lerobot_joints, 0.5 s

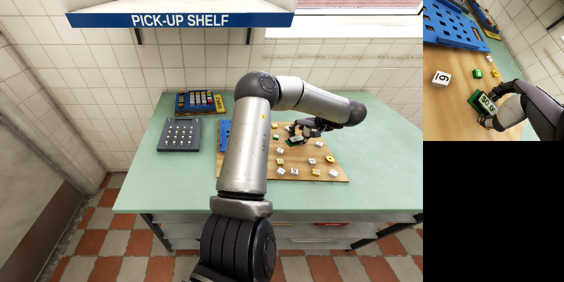R joints 152 56 -125 91 95 -82 -112, -40 -623 28, 0 0 -100, 67 -74 0, 38, tips 13 14 104, 20 64 105, 5 64 105, -9 34 55. Torso joints 587. Base. Head -67 45. Camera 81 -78 463, 28 -65 -70, -92 -39 0
{"j1.pos": 152.0, "j2.pos": 55.7, "j3.pos": -124.9, "j4.pos": 91.0, "j5.pos": 94.7, "j6.pos": -82.3, "j7.pos": -112.5, "grip.pos": 47, "thumb_x.pos": 12.7, "thumb_y.pos": 13.8, "thumb_z.pos": 104.1, "index_x.pos": 20.0, "index_y.pos": 64.4, "index_z.pos": 105.2, "middle_x.pos": 5.2, "middle_y.pos": 64.2, "middle_z.pos": 104.9, "ring_x.pos": -8.5, "ring_y.pos": 33.8, "ring_z.pos": 55.2, "t1.pos": 587.5, "forward.pos": 0.0, "left.pos": 0.0, "turn_left.pos": 0.0, "pan.pos": -66.9, "tilt.pos": 44.6}

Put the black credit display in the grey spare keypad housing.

{"j1.pos": 152.0, "j2.pos": 55.6, "j3.pos": -125.0, "j4.pos": 91.0, "j5.pos": 94.6, "j6.pos": -82.3, "j7.pos": -112.5, "grip.pos": 33, "thumb_x.pos": 12.8, "thumb_y.pos": 20.2, "thumb_z.pos": 104.2, "index_x.pos": 20.0, "index_y.pos": 56.9, "index_z.pos": 105.2, "middle_x.pos": 5.2, "middle_y.pos": 57.0, "middle_z.pos": 104.9, "ring_x.pos": -8.1, "ring_y.pos": 34.0, "ring_z.pos": 55.4, "t1.pos": 587.5, "forward.pos": 0.0, "left.pos": 0.0, "turn_left.pos": 0.0, "pan.pos": -66.9, "tilt.pos": 44.6}
